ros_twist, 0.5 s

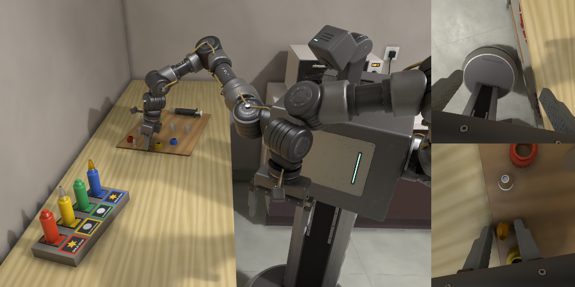R 22 -745 27, 8 -20 -98, -93 -36 0, 33. L 384 -45 214, 0 0 -100, 0 -100 0, 110. Base. Camera 966 117 742, -76 -43 -49, -50 87 1

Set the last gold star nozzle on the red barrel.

right_twist: {linear: {x: 0.000, y: 0.000, z: -0.001}, angular: {x: 0.00, y: 0.00, z: 0.00}}
right_gripper: {position: 0.000}
left_twist: {linear: {x: 0.000, y: 0.000, z: 0.000}, angular: {x: 0.00, y: 0.00, z: 0.00}}
left_gripper: {position: 0.110}
cmd_vel: {linear: {x: 0.000, y: 0.000}, angular: {z: 0.000}}
